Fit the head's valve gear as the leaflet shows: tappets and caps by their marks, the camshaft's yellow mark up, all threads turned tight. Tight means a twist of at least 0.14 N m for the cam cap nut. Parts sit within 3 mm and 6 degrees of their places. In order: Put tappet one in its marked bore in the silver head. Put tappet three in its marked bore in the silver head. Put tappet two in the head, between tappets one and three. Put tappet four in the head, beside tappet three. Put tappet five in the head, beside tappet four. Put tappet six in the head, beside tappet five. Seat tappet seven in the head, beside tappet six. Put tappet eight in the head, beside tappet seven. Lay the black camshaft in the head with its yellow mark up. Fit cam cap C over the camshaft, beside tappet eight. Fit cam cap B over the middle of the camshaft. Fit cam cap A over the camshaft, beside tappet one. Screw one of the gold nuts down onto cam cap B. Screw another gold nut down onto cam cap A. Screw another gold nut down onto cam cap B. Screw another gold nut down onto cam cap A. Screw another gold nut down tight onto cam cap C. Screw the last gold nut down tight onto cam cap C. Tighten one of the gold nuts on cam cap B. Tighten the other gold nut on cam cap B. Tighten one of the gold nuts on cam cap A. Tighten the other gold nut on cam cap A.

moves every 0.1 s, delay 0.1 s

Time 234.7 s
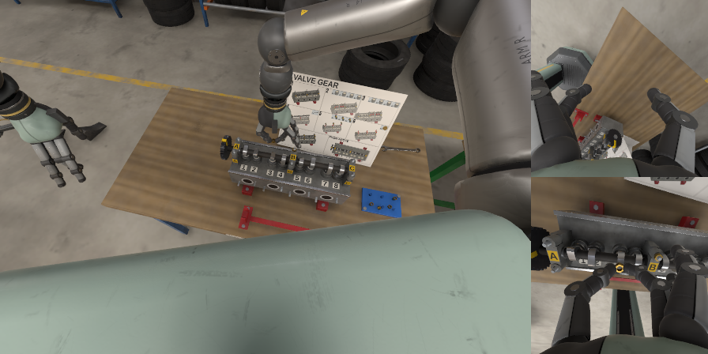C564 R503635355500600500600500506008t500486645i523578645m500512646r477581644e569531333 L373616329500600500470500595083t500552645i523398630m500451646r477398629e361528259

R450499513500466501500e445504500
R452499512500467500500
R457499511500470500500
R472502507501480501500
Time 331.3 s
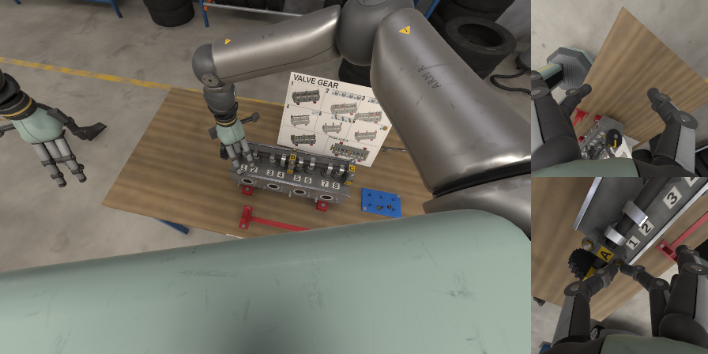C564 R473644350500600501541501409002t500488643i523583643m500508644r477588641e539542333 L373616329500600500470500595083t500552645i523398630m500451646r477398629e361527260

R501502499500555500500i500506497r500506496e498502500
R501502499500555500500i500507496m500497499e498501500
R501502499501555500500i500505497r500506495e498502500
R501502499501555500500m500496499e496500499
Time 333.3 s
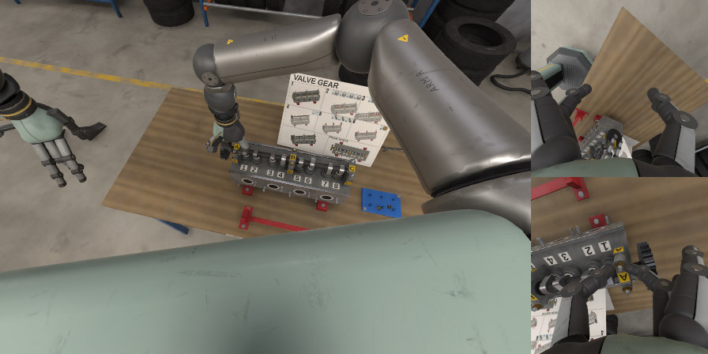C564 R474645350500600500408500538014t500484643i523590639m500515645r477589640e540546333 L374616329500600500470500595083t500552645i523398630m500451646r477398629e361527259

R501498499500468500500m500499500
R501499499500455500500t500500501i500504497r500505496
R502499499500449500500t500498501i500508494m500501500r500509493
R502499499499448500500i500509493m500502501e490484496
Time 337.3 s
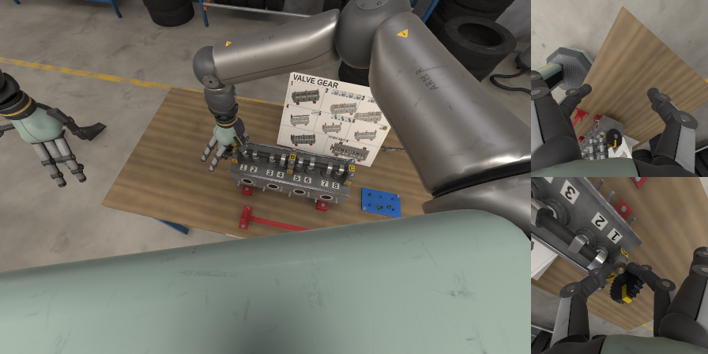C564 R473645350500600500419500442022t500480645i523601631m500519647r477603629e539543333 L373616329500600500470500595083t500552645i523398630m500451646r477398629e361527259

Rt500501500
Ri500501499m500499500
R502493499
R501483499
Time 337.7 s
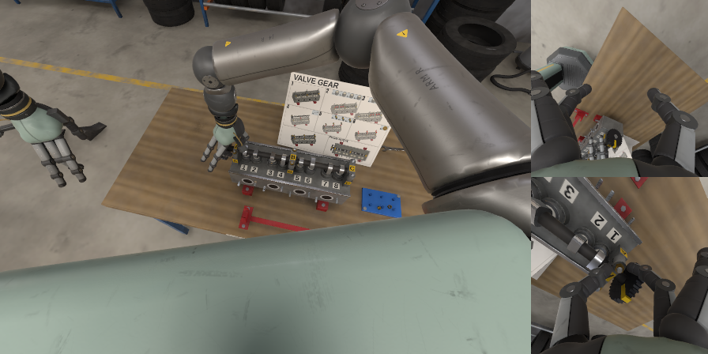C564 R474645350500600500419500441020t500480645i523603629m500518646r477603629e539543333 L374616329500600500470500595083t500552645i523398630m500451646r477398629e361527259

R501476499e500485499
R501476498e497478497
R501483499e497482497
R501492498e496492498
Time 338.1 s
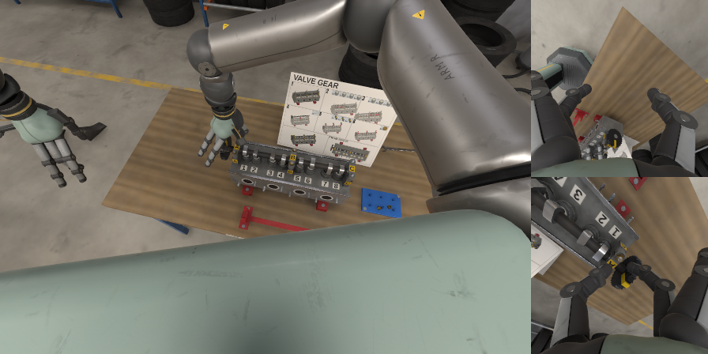C564 R473636350500600500419500441020t500480645i523603629m500518646r477603629e540536333 L373616329500600500470500595083t500552645i523398630m500451646r477398629e361527259

hold
hold
hold
Rt500497501m500502501
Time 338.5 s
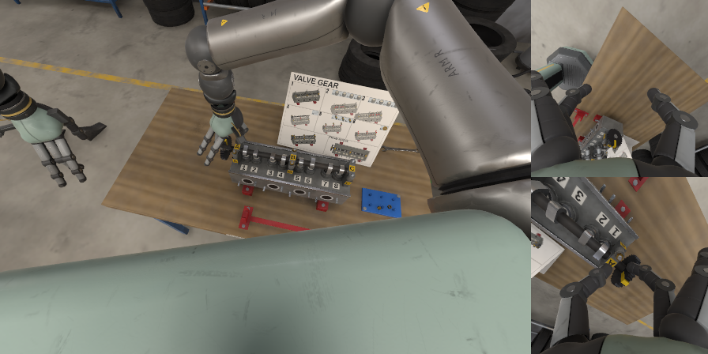C564 R473635349500600500419500441020t500480645i523603629m500518646r477603629e540534332 L374616329500600500470500595083t500552645i523398630m500451646r477398629e361527259

R501499499t500484504m500516504
Rt500464505m500536504
Rt500455501m500548500
Rt500459497m500542496
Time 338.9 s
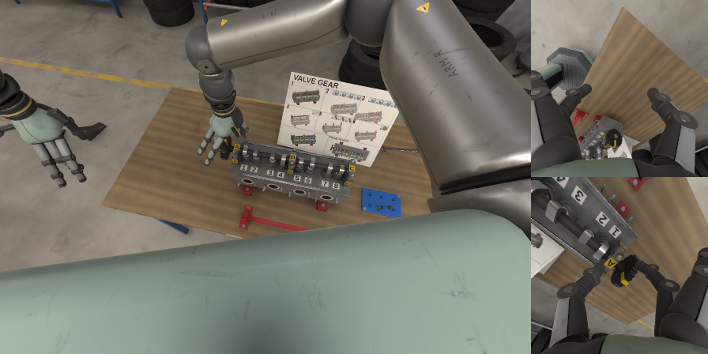C564 R473635350500600500419500441061t500461650i523603629m500540651r477603629e540534332 L374616329500600500470500595083t500552645i523398630m500451646r477398629e361527259

Rt500473495
Rt500483496
Rt500491497
hold
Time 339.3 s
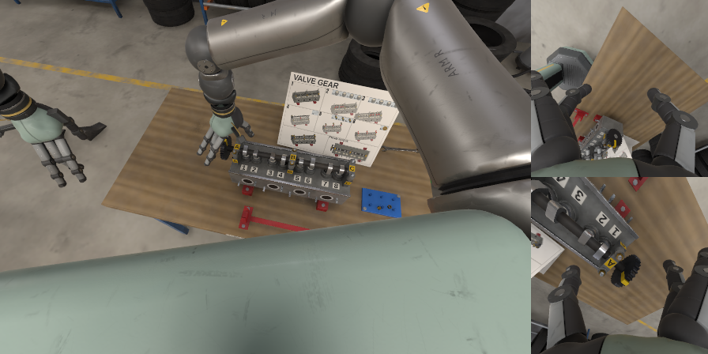C564 R473635350500600500419500441126t500427646i523603629m500573647r477603629e540534332 L373616329500600500470500595083t500552645i523398630m500451646r477398629e361527259

R507499498500499500500t500501499m500497500
R518500495500498500500t500505499m500493500
R531500492500496500500t500509500m500490500
R542500490500494500500t500510500m500489500
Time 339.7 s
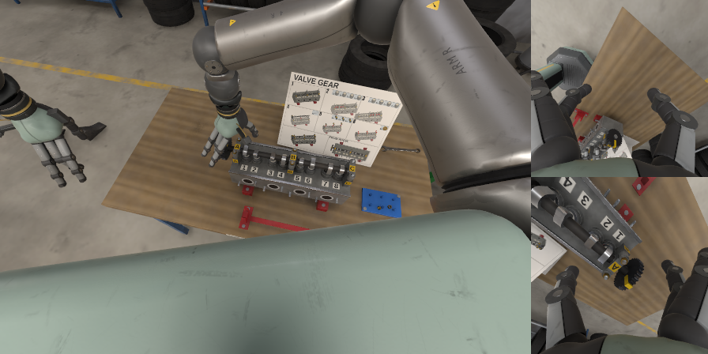C564 R478635348500600500420500440121t500429645i523603629m500569647r477603629e543534333 L374616329500600500470500595083t500552645i523398630m500451646r477398629e362527259

R548501488500493500500t500510500m500489500
R551501487500493500500t500508500m500489500
R552501487499493500500t500506499m500489499e547495497
R552501487499492500500t500506499m500489499e546495494
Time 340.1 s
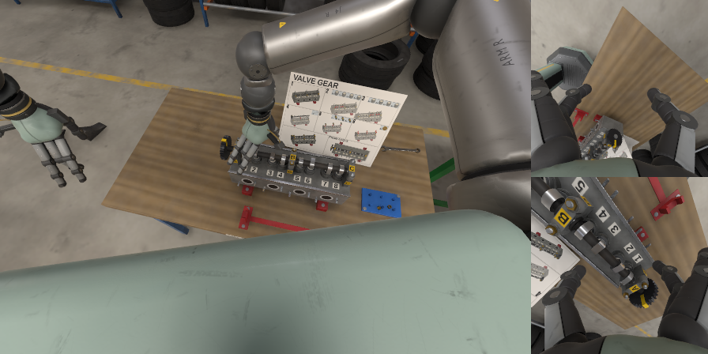C564 R499636344500600500427500432097t500440646i523603629m500555647r477603629e562532334 L373616329500600500470500595083t500552645i523398630m500451646r477398629e361527259

R552501487500492500500t500506499m500489498e545496491
R553501487500492500500t500508500m500489494e544497488
R552501487500493500500t500508500m500489490e545498485
R553502486499493499500t500509499m500489486e544500483
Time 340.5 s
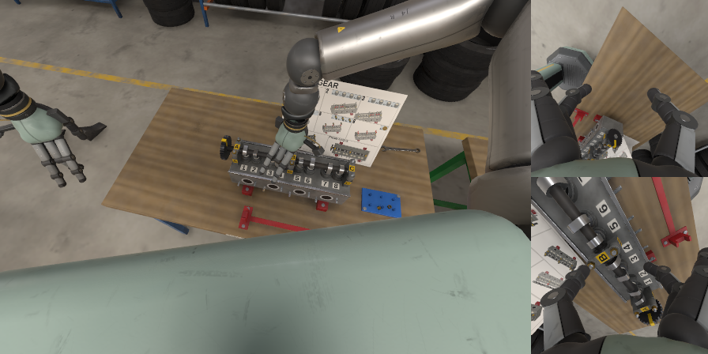C564 R521637338500600500436500423076t500447645i523603629m500541643r477603629e583530330 L373616329500600500470500595083t500552645i523398630m500451646r477398629e361528259

R552502487499492499500t500509496m500490489e544501480
R551501487500492500500t500509493m500490494e546502475
R552501487500492500500t500509490m500490498e546503471
R552502487500492500500t500510488m500493500e545505467
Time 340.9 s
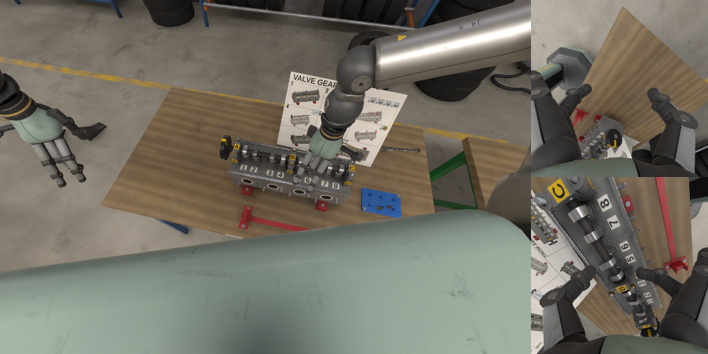C564 R543637333500600500445500416053t500457641i523603629m500528631r477603629e604530320 L373616329500600500470500595083t500552645i523398630m500451646r477398629e361528259

R552504487500492500500t500510490m500495500e545514463
R551508487500492500500t500509493m500495500e543521460
R550512488500492500500t500508497
R548518488500493500500t500507500e530523460
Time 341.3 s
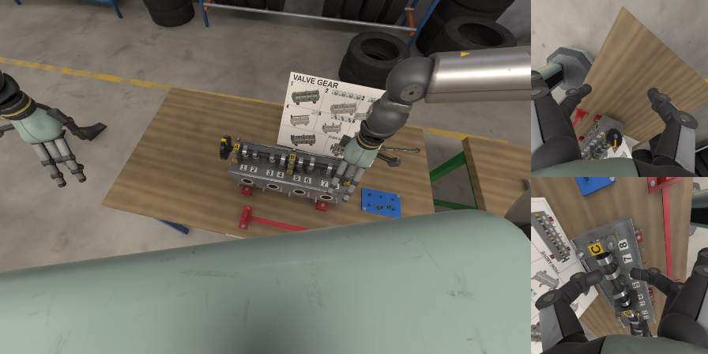C564 R566640328499600500456500410034t500469629i523603629m500521631r477603629e624536304 L373616329500600500470500595083t500552645i523398630m500451646r477398629e361528259

R544523489500494499500t500506501m500499500e525525463
R542527490500495499500t500502501e521523465
R540529490500495500500t500502499i500498502m500496498r500499501e516519467 Le501500503
R540531490500494500500t500501500i500500501m500501500r500499500e512515469
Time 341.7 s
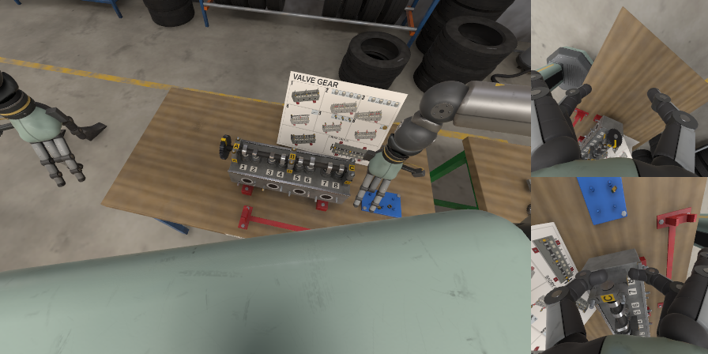C564 R585651324500600500464500407027t500475629i523603629m500519631r477603629e636545286 L373615329500600500470500595083t500552645i523398630m500451646r477398629e360527259

R540532490501494500500t500504500m500501501
R540533490501494500500t500502499i500499500m500498499
R539532490501494500500t500502500i500500499m500501501r500503498
R539531490500494500500t500502500i500502498m500501500r500502498
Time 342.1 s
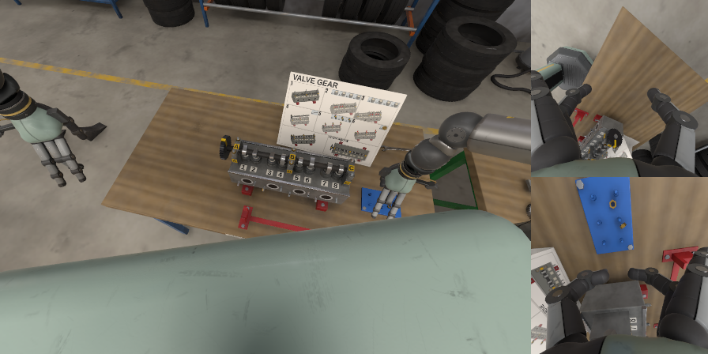C564 R603666319500600500473500404023t500477629i523600631m500518630r477598633e641551274 L373616329500600500470500595083t500552645i523398630m500451646r477398629e360528260

R538531490500494500500i500502498r500504496
R536530491501494500500m500501500
R527526493501495500500i500503498r500502498
R516522495i500503498
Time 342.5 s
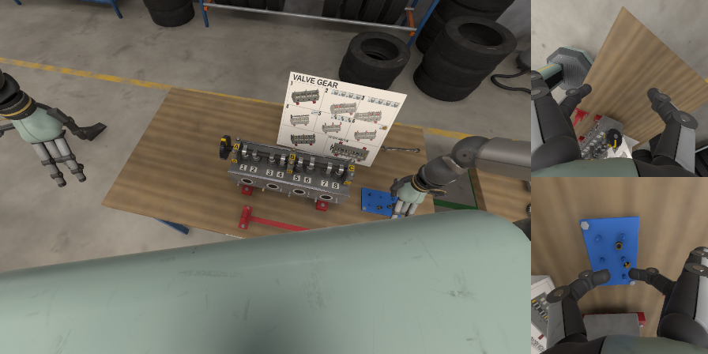C564 R619679316500600500481500402023t500479629i523598633m500520631r477602629e642553269 L373616329500600500470500595083t500552645i523398630m500451646r477398629e360528260

R506515498i500504496
Ri500502498
Ri500502498
R500499499i500504496
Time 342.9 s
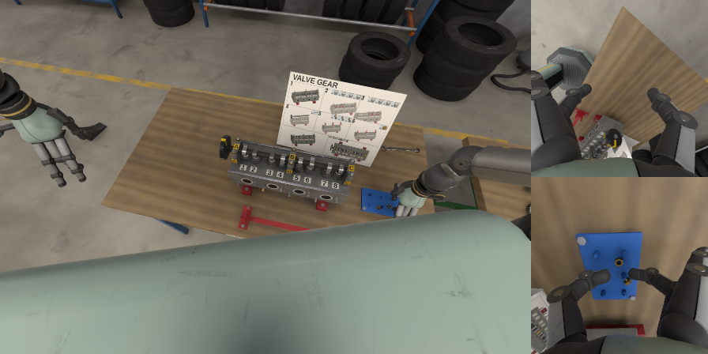C564 R622685315500600500483500401023t500479629i523600632m500520631r477602629e641554272 L373616329500600500470500595083t500552645i523398630m500451646r477398629e360528260

hold
R500502499
R499506500
R499510499
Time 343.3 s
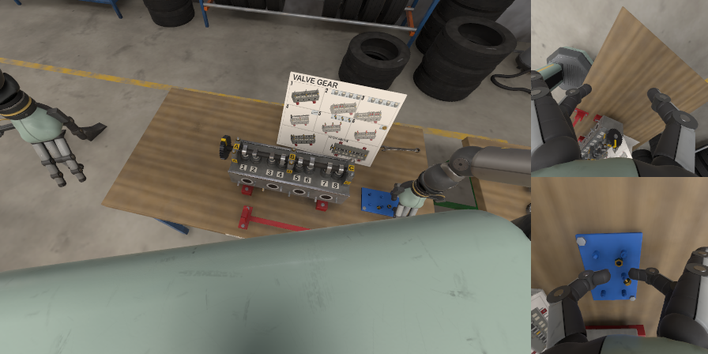C564 R622685315500600500483500402023t500479629i523600631m500520631r477602629e641554272 L373616329500600500470500595083t500552645i523398630m500451646r477398629e360528260

R499511499
R499511499
R500511499e497507506
R500508499
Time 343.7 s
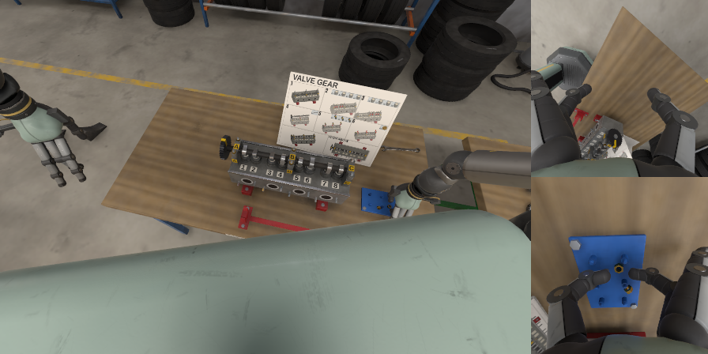C564 R622691315500600500483500402023t500479629i523600631m500520631r477602629e640556276 L373616329500600500470500595083t500552645i523398630m500451646r477398629e360528260

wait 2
Rt500502500i500502498m500498500
Rt500505500m500495500
hold
Rt500504500i500503497m500495500
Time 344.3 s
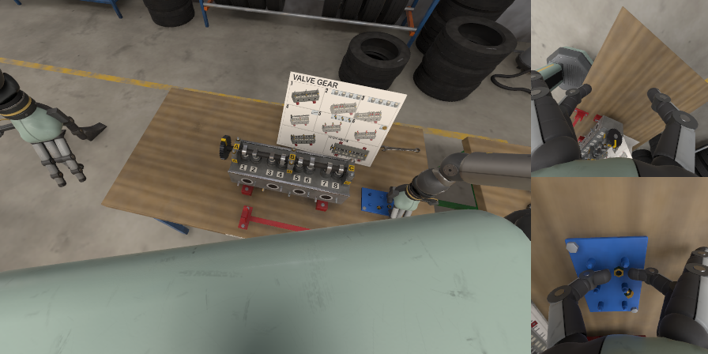C564 R622692315500600500483500401020t500480629i523600632m500518631r477602629e639557277 L373616329500600500470500595083t500552645i523398630m500451646r477398629e360528260

Rt500503500m500495500
Rt500503500m500495500
Rt500503500
Rt500504499
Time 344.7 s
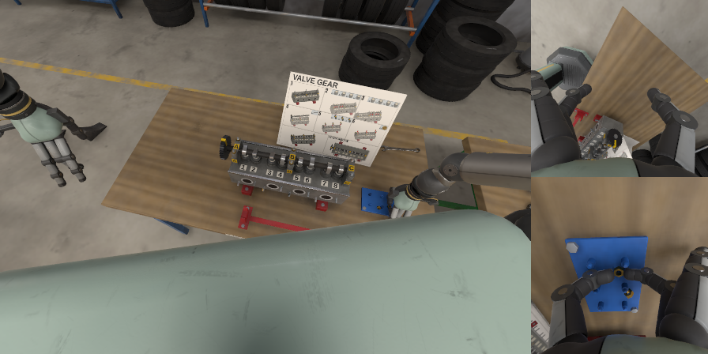C564 R622692315500600500483500401010t500484629i523599632m500512631r477602629e639557277 L373616329500600500470500595083t500552645i523398630m500451646r477398629e360528260

Rt500500499i500503497m500498499r500499501
Rt500502498i500501499m500495497r500496503
Ri500498502r500494505
Rt500503498i500497502m500494497r500494505
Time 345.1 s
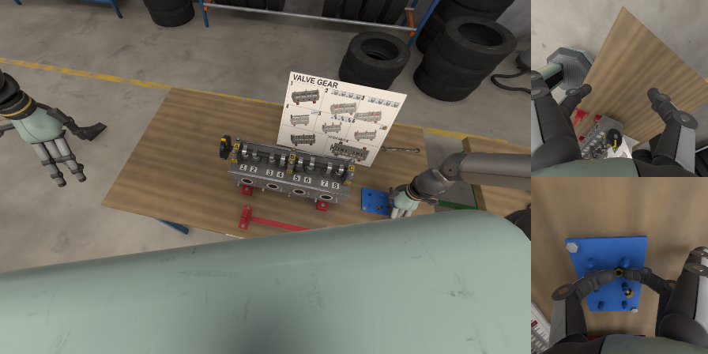C564 R622692315500600500483500401008t500485629i523598633m500511631r477601630e639557277 L373616329500600500470500595083t500552645i523398630m500451646r477398629e360528260

Ri500497502m500495498r500494504
Ri500497502r500494505
Ri500494504m500494497r500493504
Ri500493504r500493504
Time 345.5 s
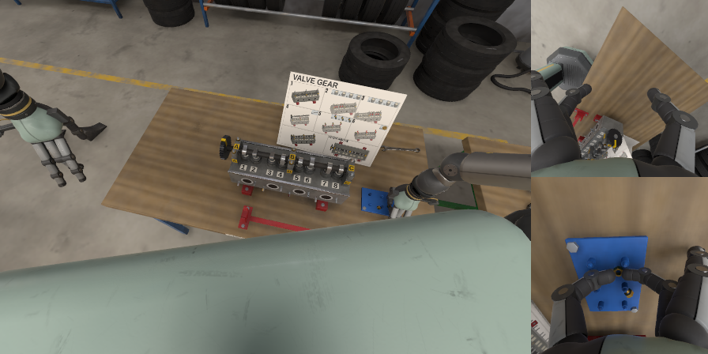C564 R622692315500600500483500401007t500485629i523594636m500510630r477594636e640557277 L373616329500600500470500595083t500552645i523398630m500451646r477398629e360528260

R500499499i500493504r500493504
R500497499i500493504r500494503
R500494500i500493504r500495503
R500491500i500493504r500495503
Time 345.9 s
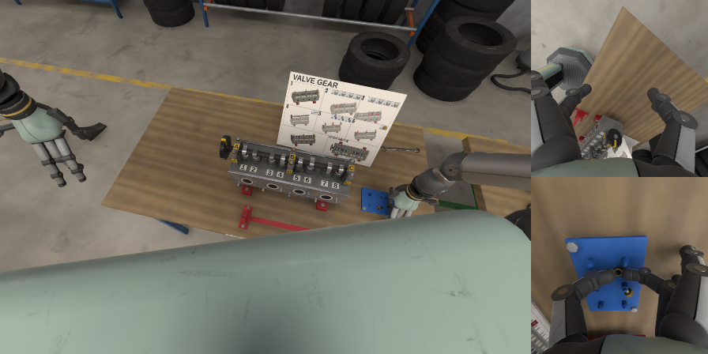C564 R622691315500600500483500401007t500485629i523586641m500510630r477585641e640557276 L373616329500600500470500595083t500552645i523398630m500451646r477398629e360528260

R499484499i500494503
R496476499i500495502r500496502
R491468502500498500500t500504498r500495502
R486463503500493500500
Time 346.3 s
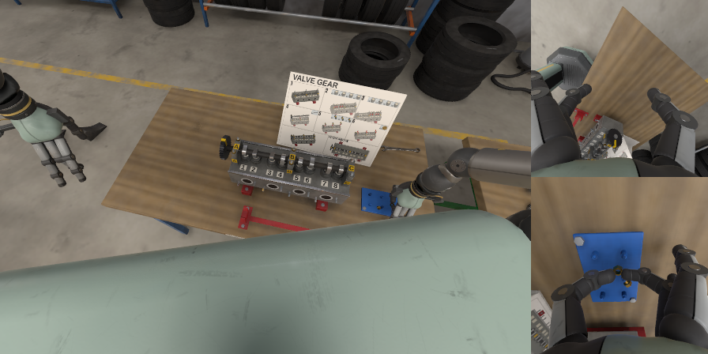C564 R621685315500600500483500402007t500485629i523579644m500510630r477581643e641555272 L373616329500600500470500595083t500552645i523398630m500451646r477398629e360528260

R484468504500482500500
R484477503500471500500
R480478504500466500500
R475476506500465501500
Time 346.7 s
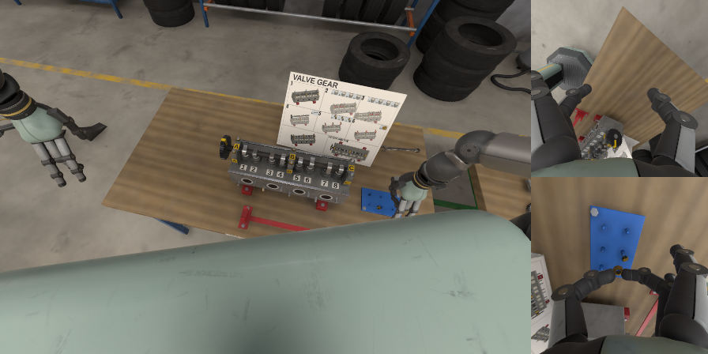C564 R615672317500600500508500400007t500485629i523577645m500510630r477578644e643552267 L373616329500600500470500595083t500552645i523398630m500451646r477398629e360528260

R472473507500464501500
R471472506500464500500
R470471506500465500500
R470472506500466500500
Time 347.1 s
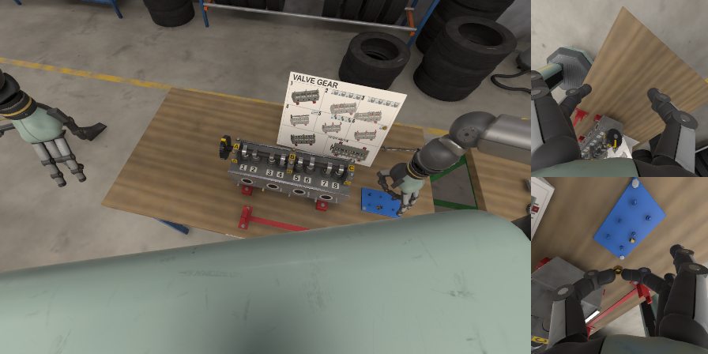C564 R603661320500600500558500419007t500485629i523577645m500510630r477578644e642551270 L373616329500600500470500595083t500552645i523398630m500451646r477398629e360528260

R472473506500466500500
R474474506500465500500
R473475506500465500500
R471475506500465500500
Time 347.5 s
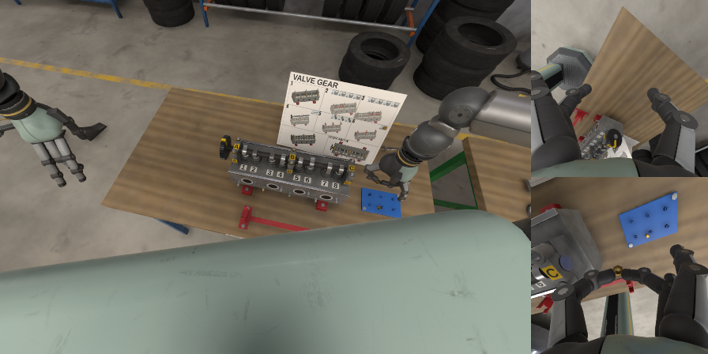C564 R591649323500600500591500459007t500485629i523577645m500510630r477578644e640550277 L373616329500600500470500595083t500552645i523398630m500451646r477398629e360528260

R470476507500465500500e489492528
R471478507500466500500e487490528
R474484506500468500500e487489527
R477491504500471500500e485487525
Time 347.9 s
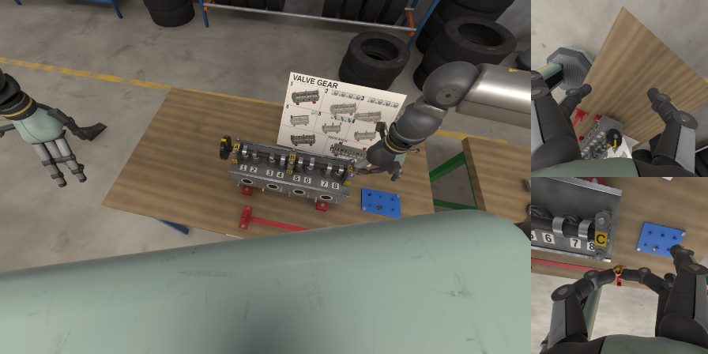C564 R576638327500600500599500517007t500485629i523577645m500510630r477578644e634547291 L373616329500600500470500595083t500552645i523398630m500451646r477398629e361528260

R484500503500481500500e487491520
R491508501500491501500
R497508500
hold
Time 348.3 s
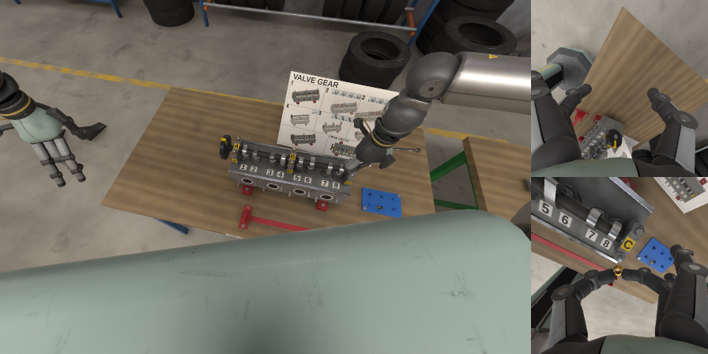C564 R570638328500600500591500541007t500485629i523577645m500510630r477578644e631544296 L373615329500600500470500595083t500552645i523398630m500451646r477398629e361527259

R501500498500500500500
hold
hold
R500501500
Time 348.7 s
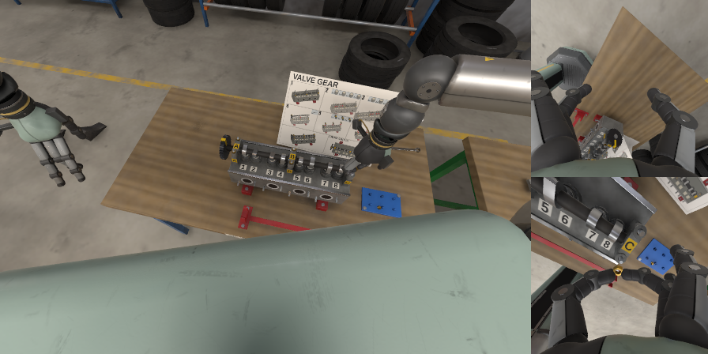C564 R570638328500600500591500541007t500485629i523577645m500510630r477578644e631544296 L373615329500600500470500595083t500552645i523398630m500451646r477398629e360527259

R501504500
R502505499
R503505499
R503504499
